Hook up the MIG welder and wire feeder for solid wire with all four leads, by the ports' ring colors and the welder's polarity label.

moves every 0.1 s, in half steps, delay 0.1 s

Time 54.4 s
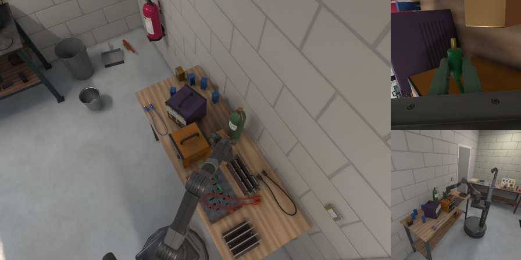C563 R520913445470556577527583451016e495822338

hold
hold
R499496496
hold
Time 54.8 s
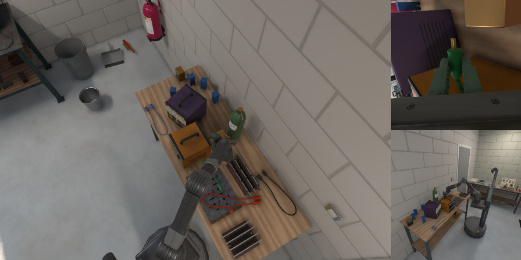C563 R520913445470556577527583451016e495822338

hold
hold
R500504498
R499512496
R499524496
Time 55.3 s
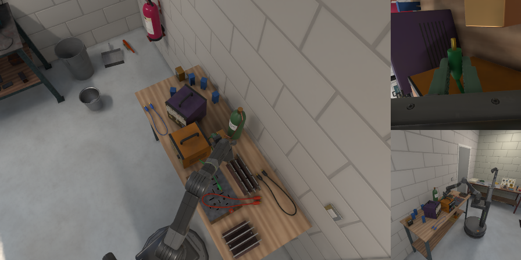C563 R520913445470556577527583451016e495822338

R499534496
R499542496
R500544498
R499546496
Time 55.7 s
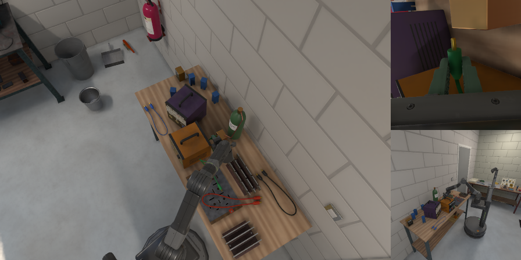C563 R520921444470556578527583451016e497827341

R499548496500498500500
R499544496
R499538496
R499526496
